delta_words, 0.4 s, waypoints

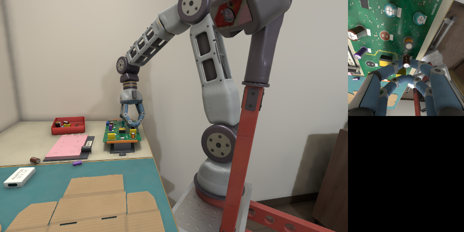R -151 256 755, 19 93 -32, 87 0 50, 9, tips 18 -11 147, 18 14 146, -18 5 144, -18 -5 144. Base. Camera 1129, 2 26 96, 100 -8 0

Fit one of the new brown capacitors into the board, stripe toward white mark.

R right 1 down 2 near 1 close 9t500518491i500475488m500482491r500517491 B500500500
